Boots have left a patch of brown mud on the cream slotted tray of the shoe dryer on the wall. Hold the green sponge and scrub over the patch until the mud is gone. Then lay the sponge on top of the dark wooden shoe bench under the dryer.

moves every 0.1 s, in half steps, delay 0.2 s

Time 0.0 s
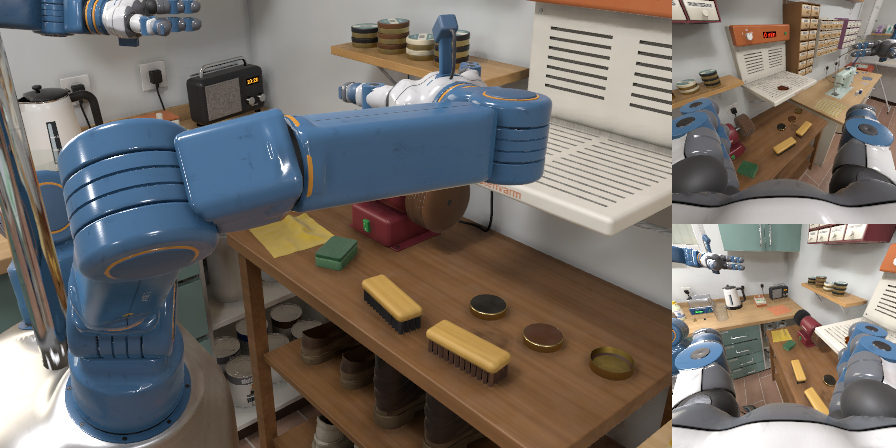C526 R520554443474507596596504526115t500428616i515570617m485570617e462549362 L431549545599507484485497401115t500572616i515429617m485429617e340535487

hold
R495500513498502499500
R485502535496502500500
R475506557493504501500
R466510575490508501500
R462518587488510500500
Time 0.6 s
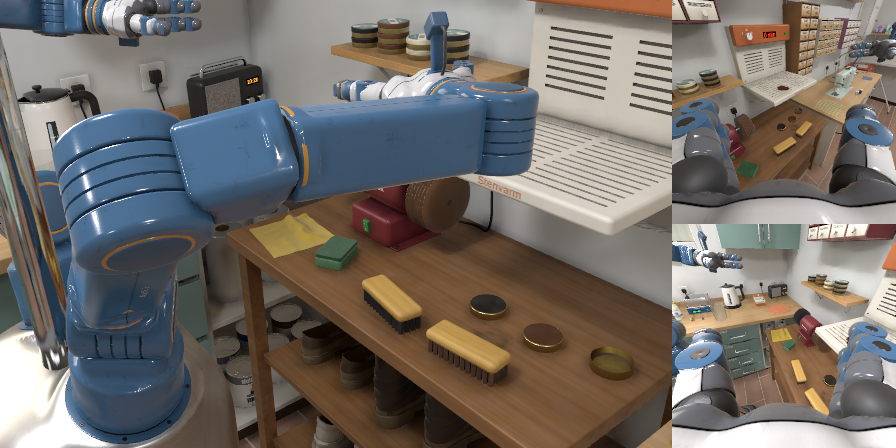C526 R518554448475509596597505525115t500428616i515570617m485570617e462548363 L432549545599507484485497401115t500572616i515429617m485429617e340535487

R461524593486510501500
R465530595486512501500
R467536594484514500500
R470542593483514502500
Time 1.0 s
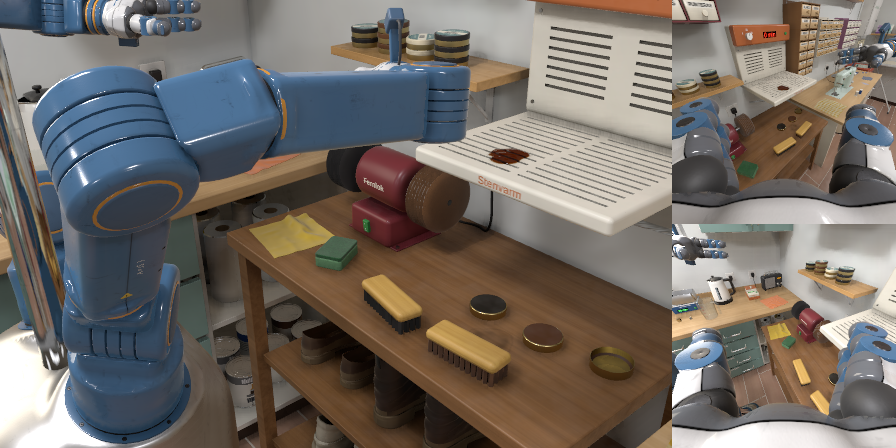C526 R510558467482518597598507517115t500428616i515570617m485570617e458542368 L431549545599507484485497401115t500572616i515429617m485429617e340535487

R471548592481514501500
R474554591481514501500
R476558590481514501500
R478562587481516501500
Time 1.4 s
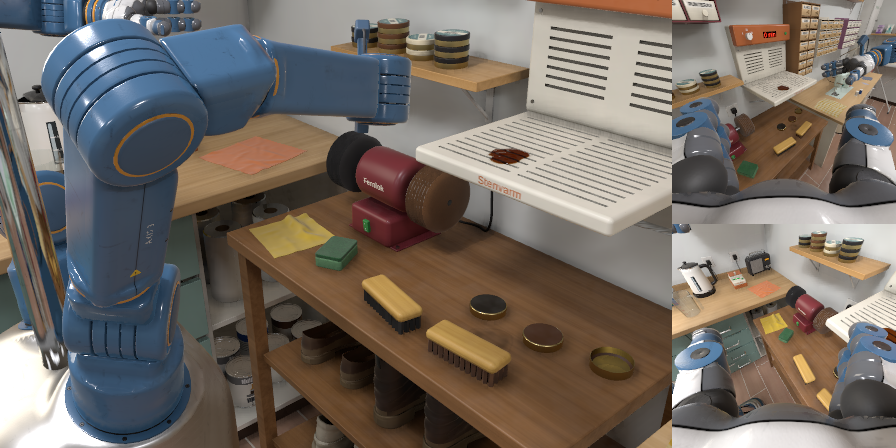C526 R503568488492531595599510506115t500428616i515570617m485570617e458536378 L431549545599507484485497401115t500572616i515429617m485429617e340535487

R479564585479516500500
R483568582479516500500
R484570581479516500500
R485572579479516500500e477484621
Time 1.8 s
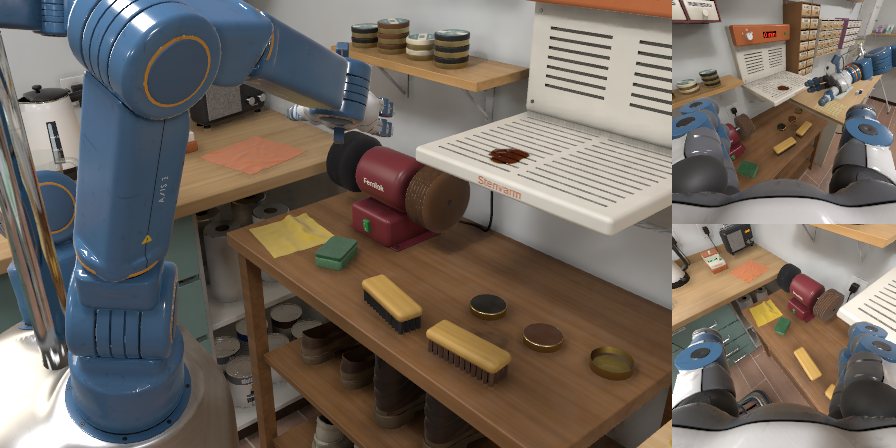C526 R499582507502545589599510493115t500428616i515570617m485570617e459529396 L431549545599507484485497401115t500572616i515429617m485429617e340535487

R488574578481516501500
R489574576481516501500
R491576576481516501500
R491576576482516499500
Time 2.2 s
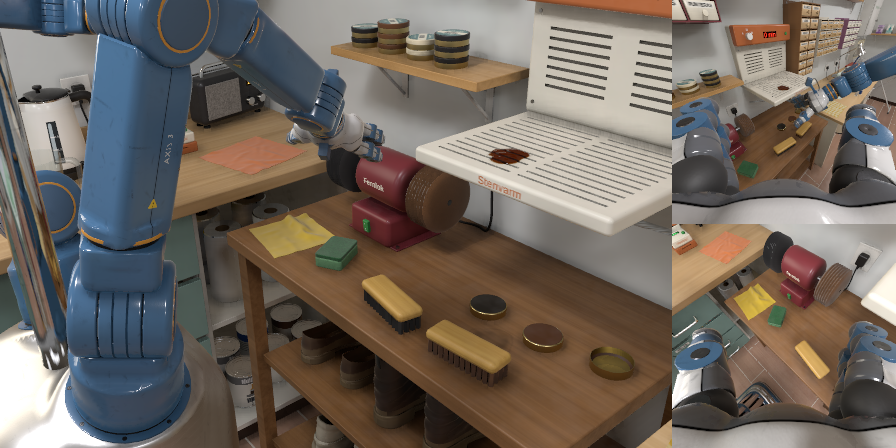C526 R496599524511558580598509480115t500428616i515570617m485570617e455525422 L431549545599507484485497401115t500572616i515429617m485429617e340535487

R491576576482514499500e470536618
R490576575484512500500
R490578575484512500500
R492578574486512501500
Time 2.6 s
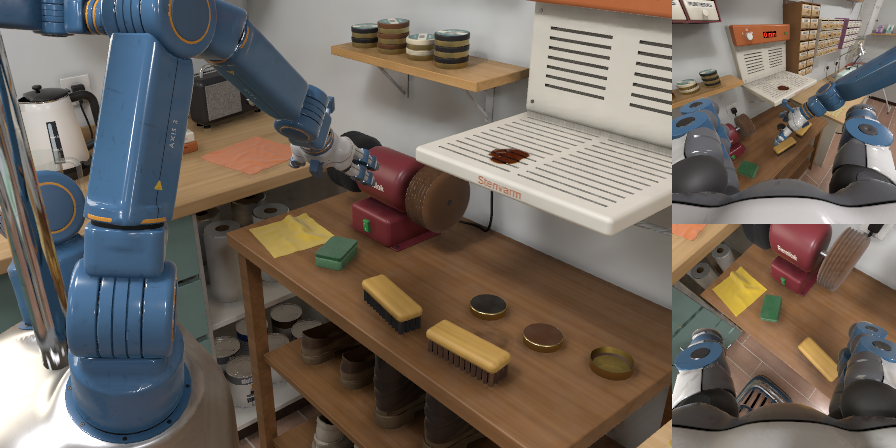C526 R494616540519569569595505468115t500428616i515570617m485570617e449531449 L432549545599507484485497401115t500572616i515429617m485429617e340535487

R491576576487512499500
R491576576488510500500
R490576575488508500500
R492578574494506499500
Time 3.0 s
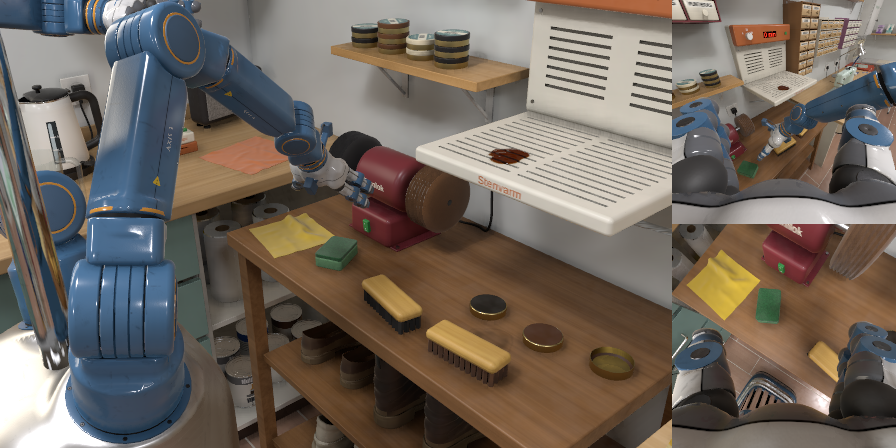C526 R492634556524577559591502460115t500428616i515570617m485570617e441545473 L432549545599507484485497401115t500572616i515429617m485429617e340535487

R490578575498502499500
R493574569e496594551
R493568561e500590541
R493558549
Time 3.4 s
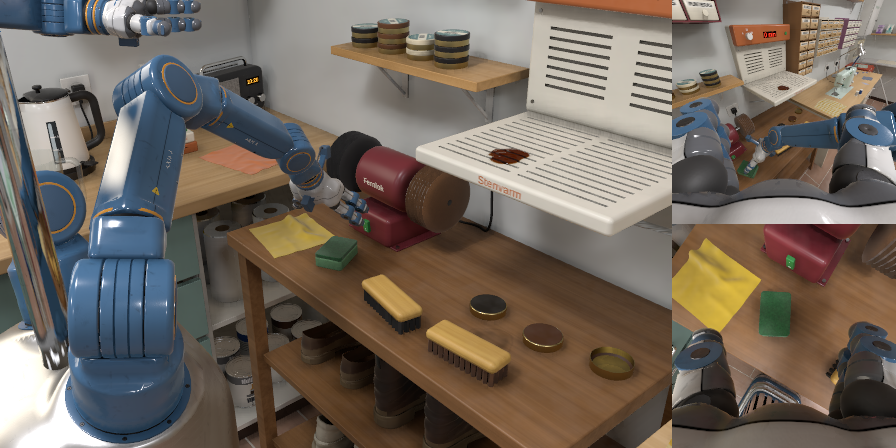C526 R491651572526580554590500456115t500428616i515570617m485570617e434566490 L432549545599507484485497401115t500572616i515429617m485429617e340535487

R498546536
R500526521
R501510507
R499500502
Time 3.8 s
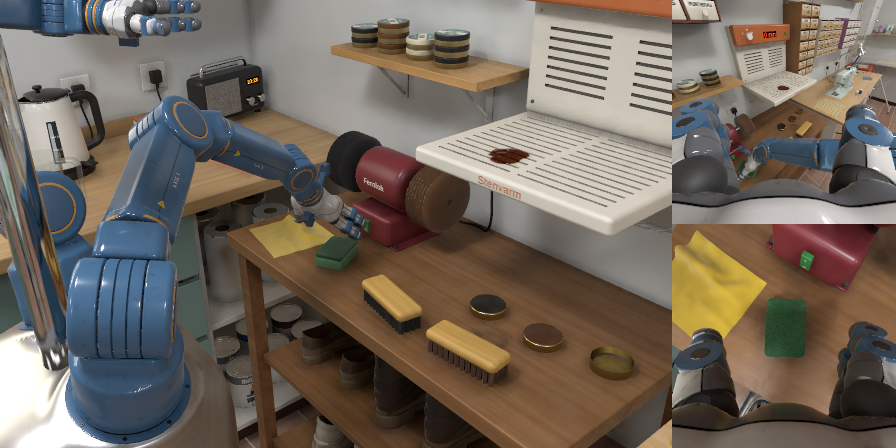C526 R490664581526580554590500456115t500428616i515570617m485570617e435583496 L431549545599507484485497401115t500572616i515429617m485429617e340535487

hold
hold
hold
R504520505t500502500i500497500m500497500
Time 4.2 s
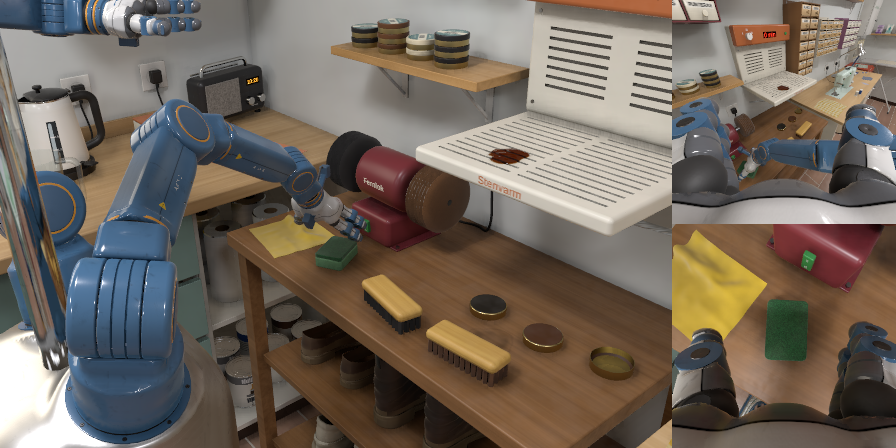C526 R490664582526580555590500456115t500428616i515570617m485570617e435585497 L431549545599507484485497401115t500572616i515429617m485429617e340535487

R509542508t500509500i500491500m500491500
R510554510t500512500i500488500m500488500
R509552512t500511499i500489499m500489499
R507544511t500510499i500490499m500490499
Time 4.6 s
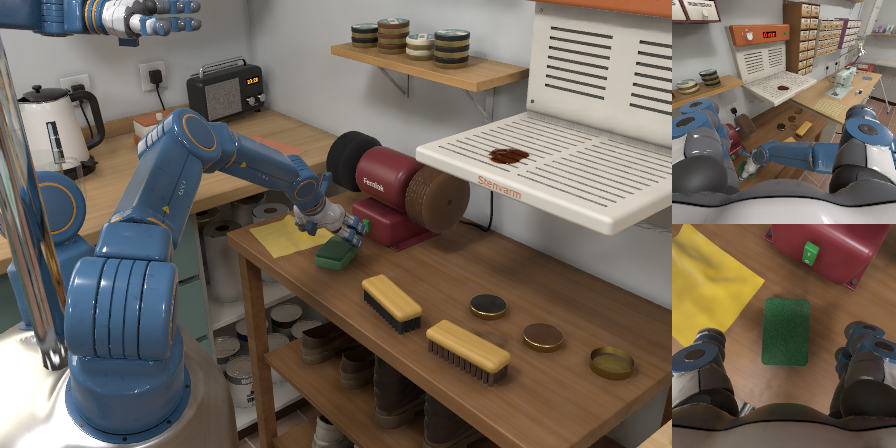C526 R491670583526580554590500456109t500433617i515564618m485564618e437588498 L431549545599507484485497401115t500572616i515429617m485429617e340535487

R506532510t500511500i500489500m500489500
R503518506t500512500i500488500m500488500
R501508503t500512500i500488500m500488500
R500502500t500511500i500488500m500488500
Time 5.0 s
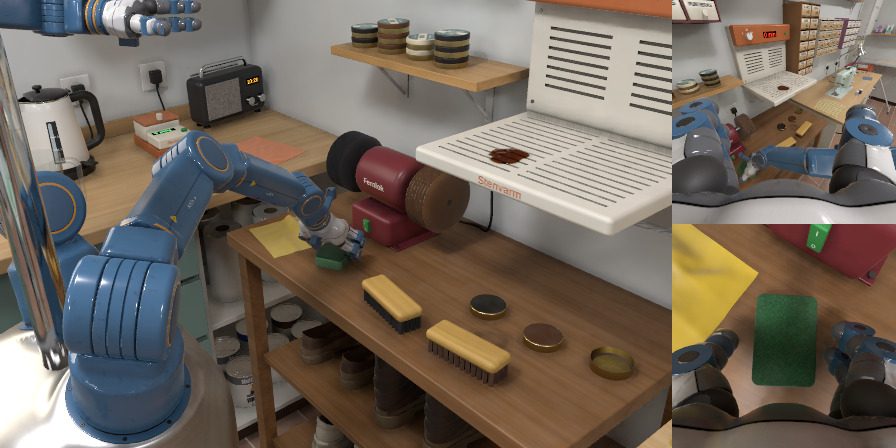C526 R493679585526580554590500457083t500446616i515552617m485552617e441598499 L431549545599507484485497401115t500572616i515429617m485429617e340535487

Rt500512500i500488500m500488500
Rt500512500i500488500m500488500
Rt500512500i500488500m500488500
Rt500512500i500489500m500487500
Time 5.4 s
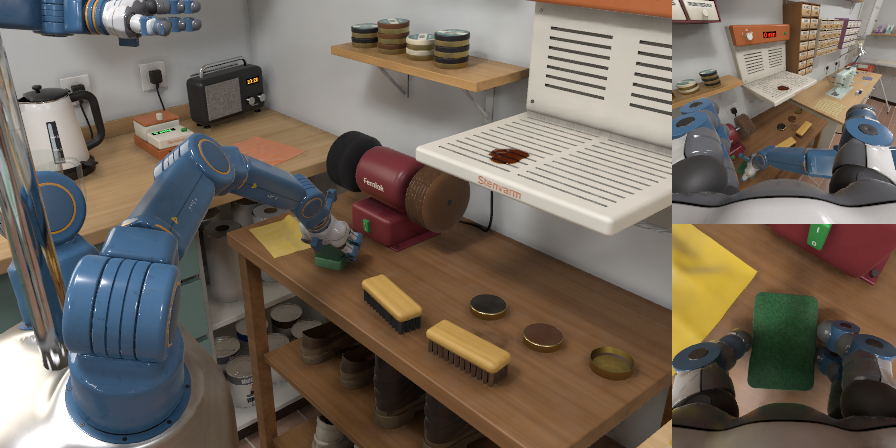C526 R493680585526579555590500457057t500459616i515538618m485539618e441599499 L431549545599507484485497401115t500572616i515429617m485429617e340535487

Rt500507498i500494498m500493498
Rt500514495i500489496m500487496
R497498501t500518492i500485494m500484494
R498486499
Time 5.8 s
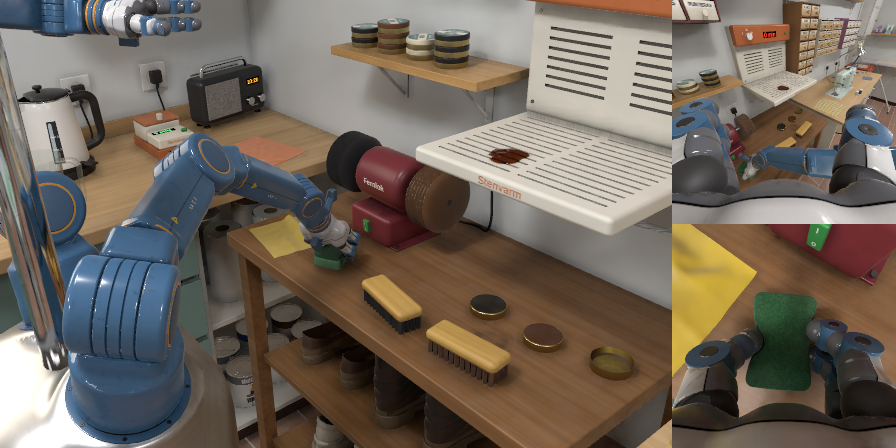C526 R493680585526579555590500457040t500468616i515529617m485532618e441599499 L431549545599507484485497401115t500572616i515429617m485429617e340535487

R497470498t500512495i500491497
R492456493t500507498i500495499
R489448491t500504499i500497500m501493498
R487452490t500502499i500499500m501494498e475462495
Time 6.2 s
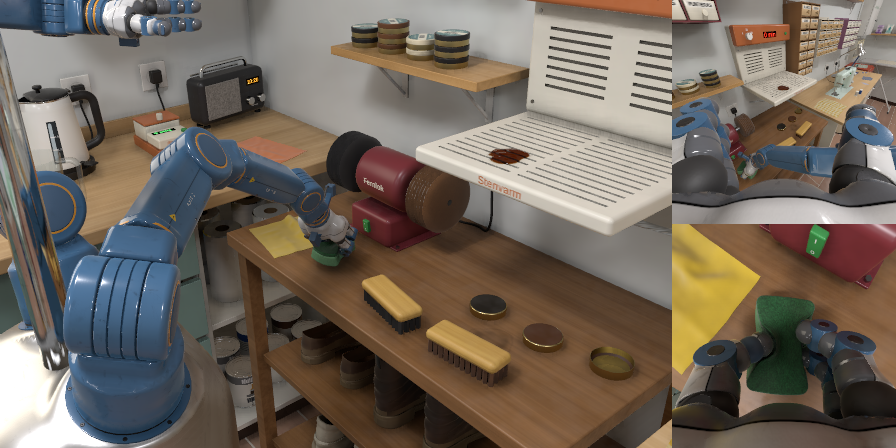C526 R492675585526579555590500457021t500478613i515520614m484525616e440596499 L432549545599507484485497401115t500572616i515429617m485429617e340535487

R489462491t500502500m501495499
R492480493t500501500i500501500m501496499
Rt500500501i500501501m501497500
R500500500i500501501m501497499
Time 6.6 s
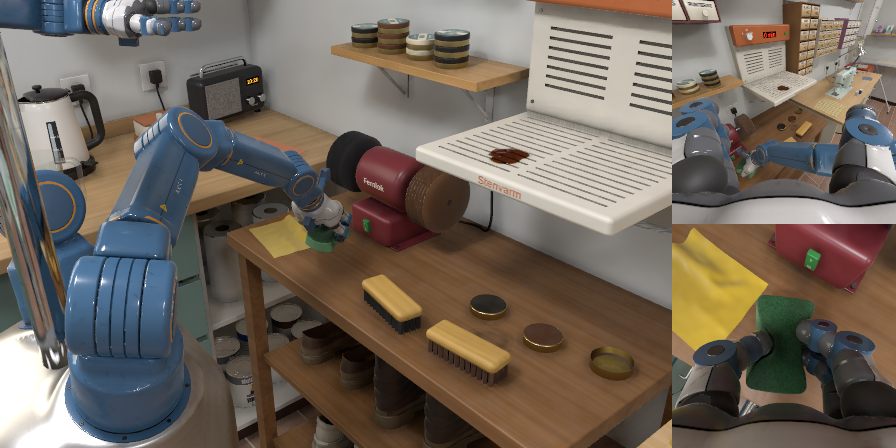C526 R490666583526579555590500457024t500476614i515521615m484526617e436588498 L431549545599507484485497401115t500572616i515429617m485429617e340534487

Rt500501500i500501501m501498499
Rm501497499
Rt500502499
R498496499
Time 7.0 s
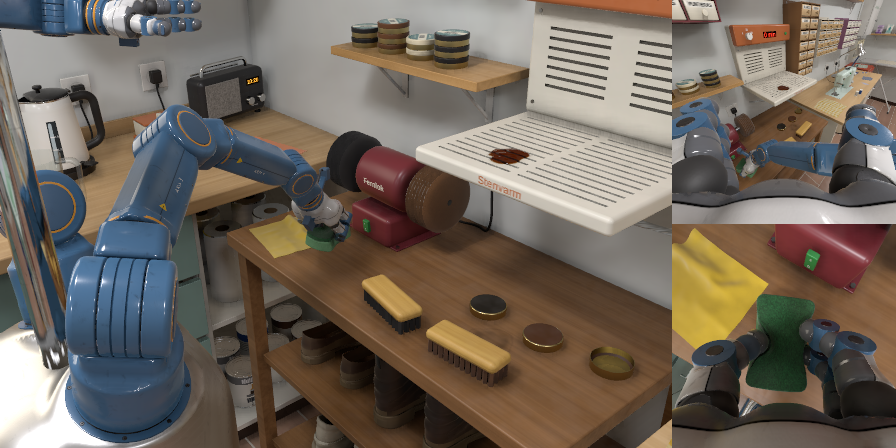C526 R490666583526580555590500457030t500473616i515524617m484528618e435587498 L431549545599507484485496401115t500572616i515429617m485429617e340535487

R496474491500502500500t500506498i500496499m501493498
R497448480500504500500t500510496i500494497m501490497
R504426468500506500500t500511496i500493497
R511414460500506500500m501490496
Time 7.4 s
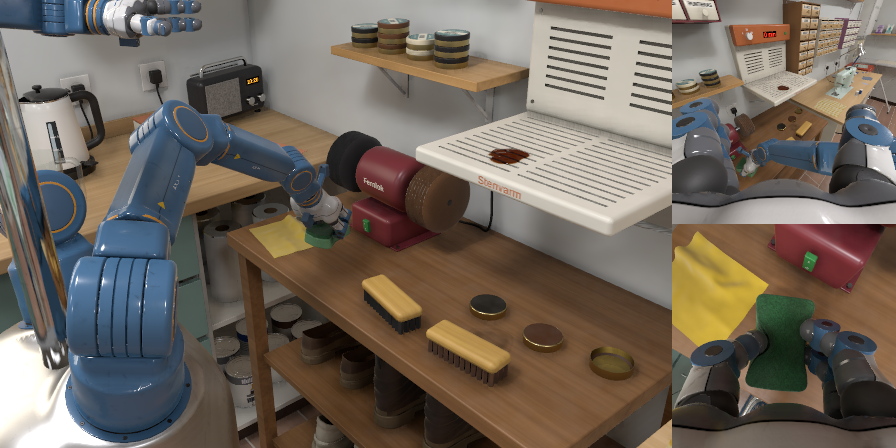C526 R489662582527579554590500456031t500473616i515524617m484528618e434585497 L432549545599507484485496401115t500572616i515429617m485429617e340535487

R519406458500508500500i500495498
R522402457500510500500t500507497i500495498m501491497e476444470
R525402457498510499500
R526402458498510499500
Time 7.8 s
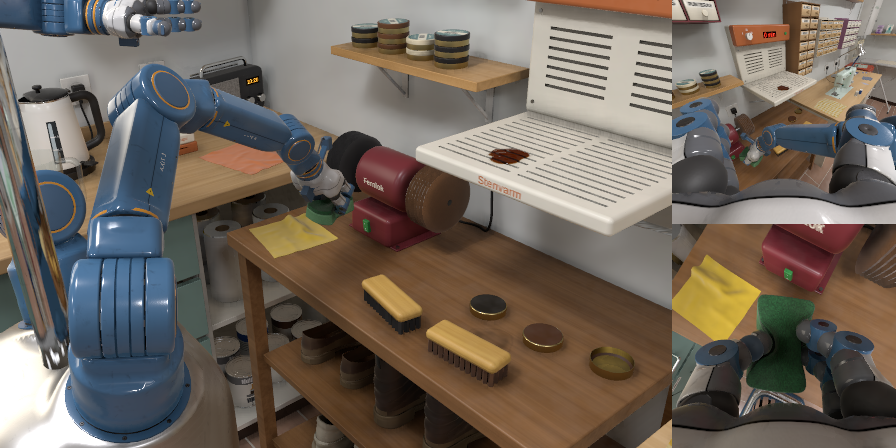C526 R492643573530579553587501451023t500477615i515520616m484525617e431570492 L432549545599507484484497401115t500572616i515429617m485429617e340535487

R528400459500512500500t500507497m501492497
R530402459500512500500i500496499
R531404462500512500500m501492497
R533404461500512500500e493474480
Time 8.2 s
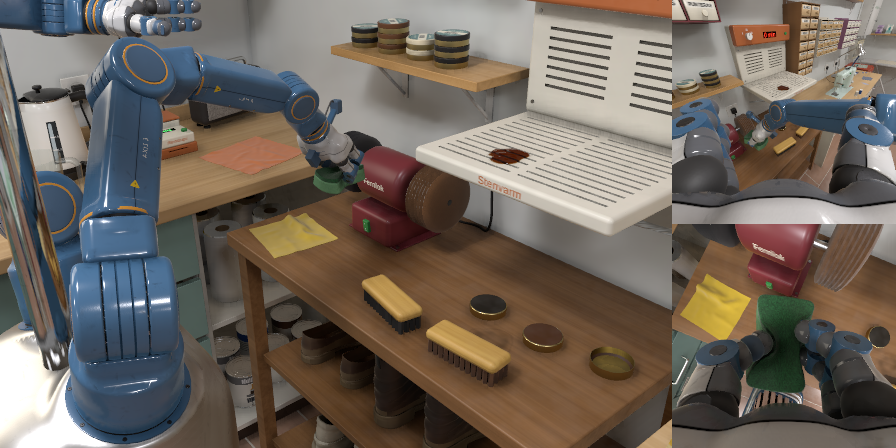C526 R498622564534579551583500444021t500478615i515519616m484524617e427559485 L432549545598507484484497401115t500572616i515429617m485429617e340535487

R537404459498512499500
R543410457498512499500t500507497i500496498m501492497
R552418453500512500500
R561428449500512500500
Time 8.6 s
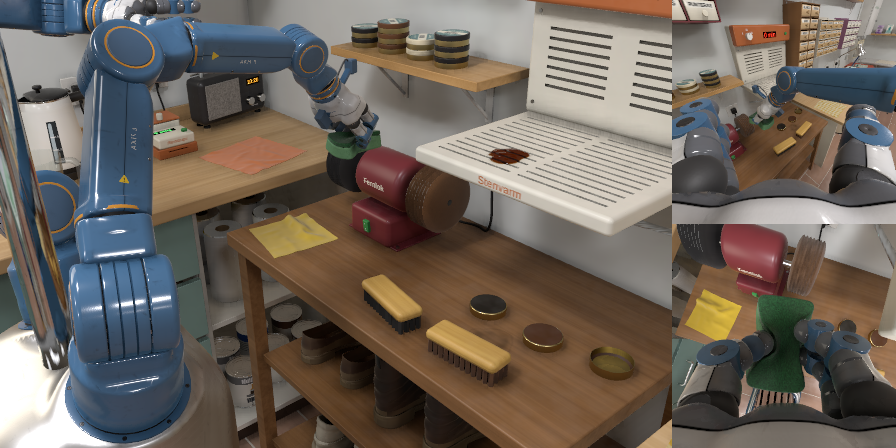C526 R505601555539579547578500437020t500478615i515518616m484524617e426552479 L431549545599507484484497401115t500572616i515429617m485429617e340535487

R570442446500512500500
R578456441500512500500
R584472437501510498500e545488489
R587486437501510498500
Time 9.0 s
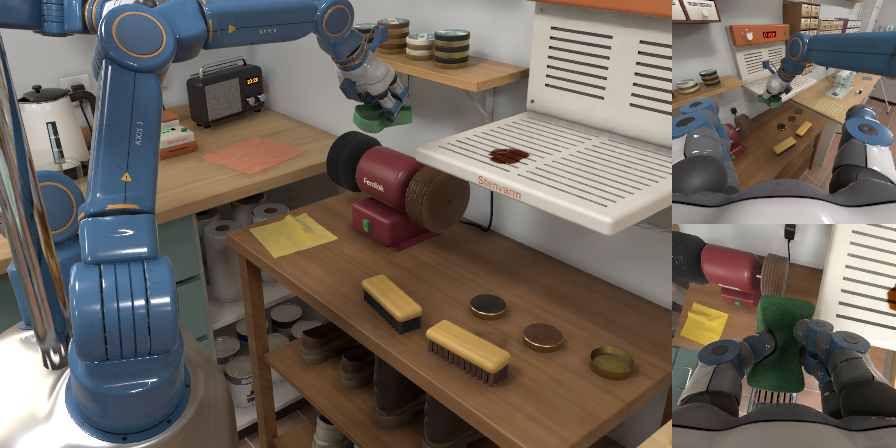C526 R519586544543579544571500430019t500479614i515518616m483524617e432547475 L431549545599507484485497401115t500572616i515429617m485429617e340535487

R588498438500508500500
R589508440500508500500
R587522444501508498500
R581534450
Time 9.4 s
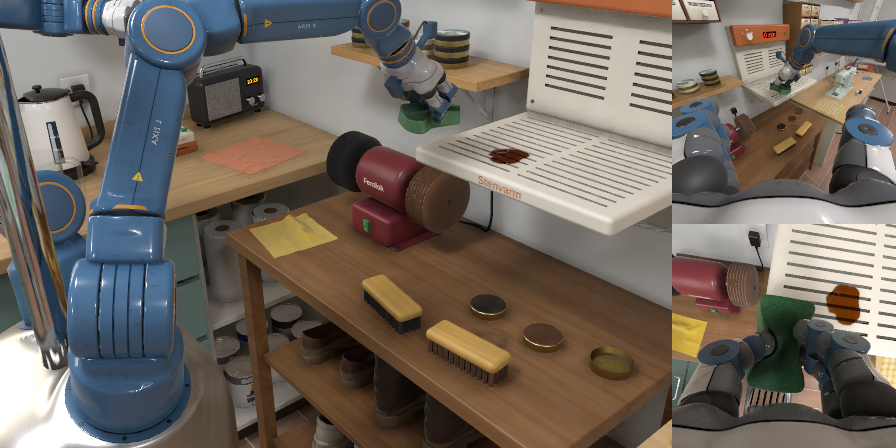C526 R539584530546579541566500425019t500479614i515518616m483524617e444545472 L431549545599507484485497401115t500572616i515429617m485429617e340535487

R567542462500502500500e551514499
R551544476e541518505
R531540490
R515530497
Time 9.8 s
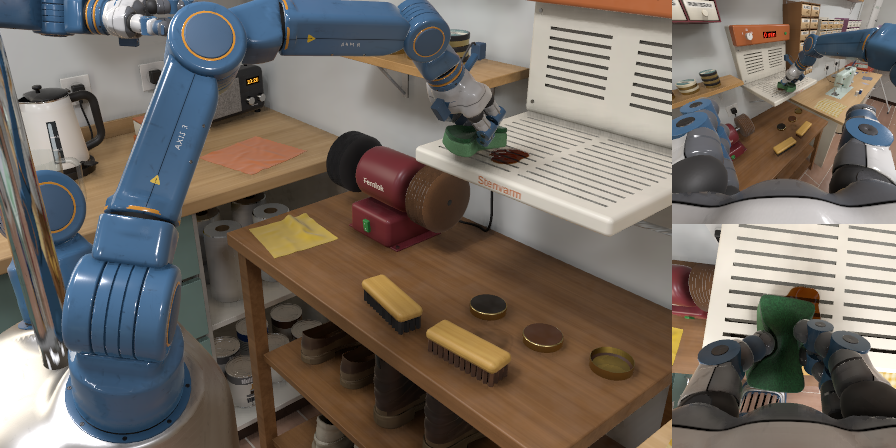C526 R555592520547579539564500423019t500479614i515518616m483524617e456546471 L432549545599507484485497401115t500572616i515429617m485429617e340535487

R505516498
hold
Rm501492497
hold
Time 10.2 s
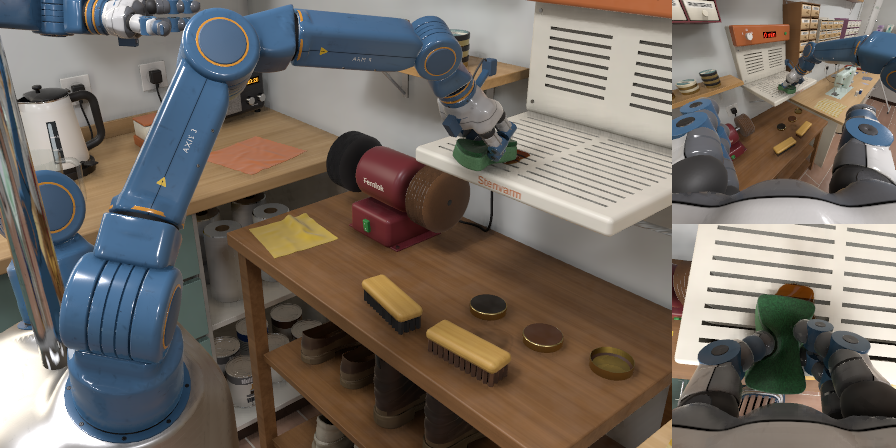C526 R558597519547579540564500423019t500479614i515518616m483523617e460548471 L431549545599507484485497401115t500572616i515429617m485429617e340535487

R504504500
R525504500
R549506507
R566506526m502492497
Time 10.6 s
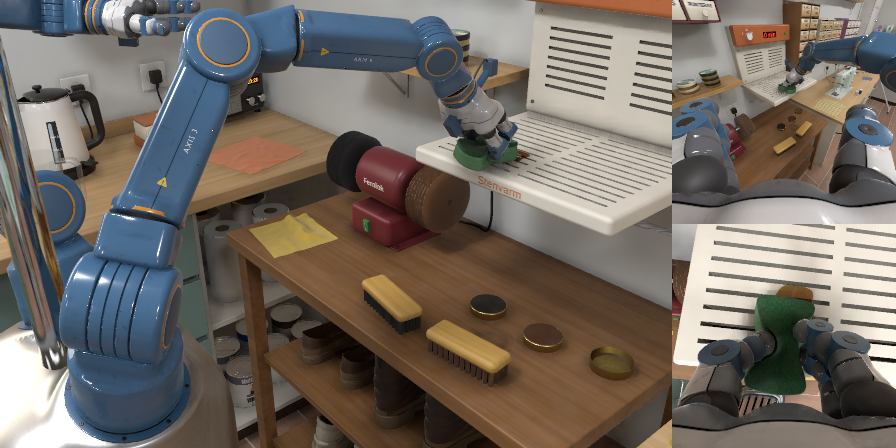C526 R559597519547579540564500423018t500479614i515518616m483523617e461549471 L431549545599507484485497401115t500572616i515429617m485429617e340535487

R567506547
R547508559
R518506557
R484506537
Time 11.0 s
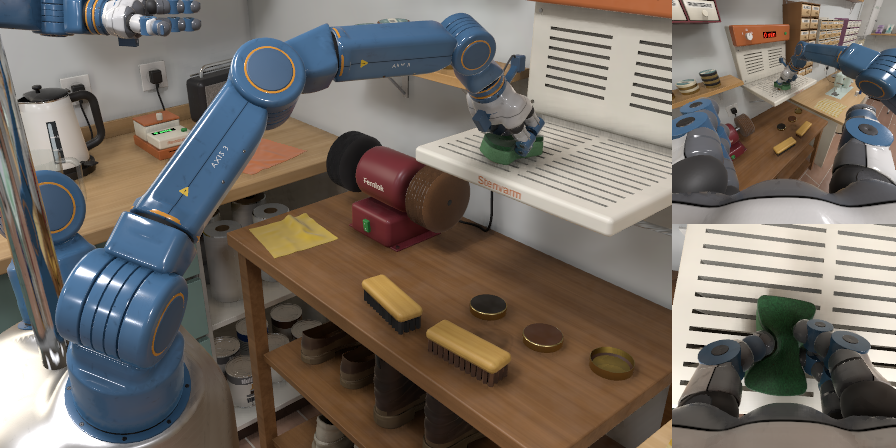C526 R572597526547579539564500423018t500479614i515518616m483523617e474559473 L431549545599507484485497401115t500572616i515429617m485429617e340535487

R455504511
R435502481
R429504455
R449504441
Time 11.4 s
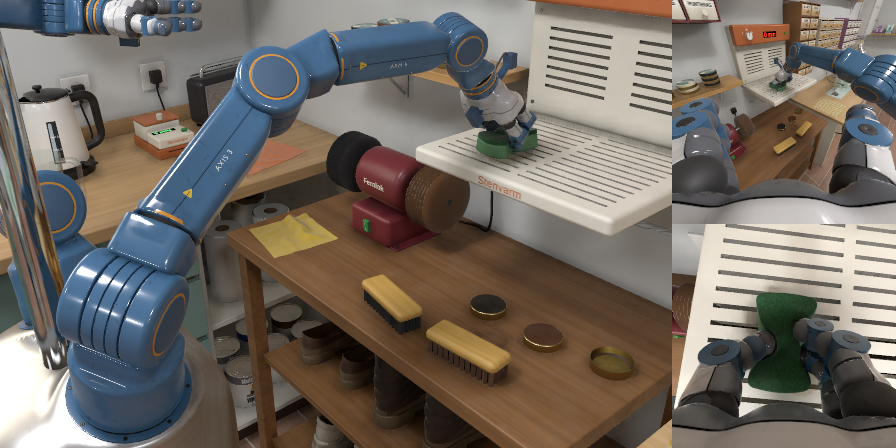C526 R568598531548579540564500423019t500479614i516518616m486524618e475562475 L432549545599507484485496401115t500572616i515429617m485429617e340535487

R479504444
R517506466
R546506492
R564506520
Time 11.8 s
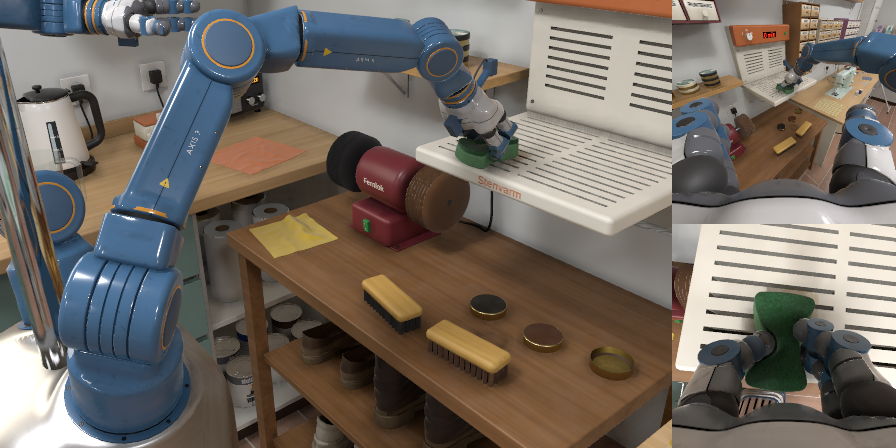C526 R560597520548578540564500423019t500479614i516518616m485523618e462549471 L431549545599507484484497401115t500572616i515429617m485429617e340535487

R567506545
R548508557
R521508556
R484506537
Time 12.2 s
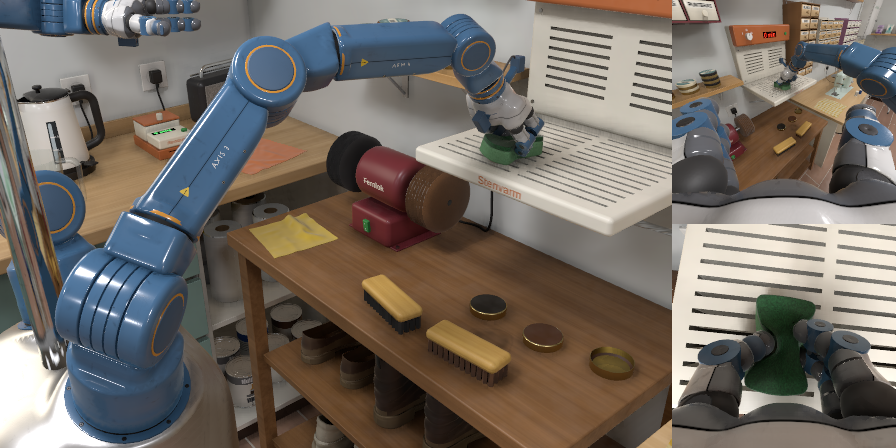C526 R572597526547579539564500423018t500479614i515518616m484523617e474558472 L431549545599507484485497401115t500572616i515429617m485429617e340535487

R452506512
R435504481
R431504456
R450504442
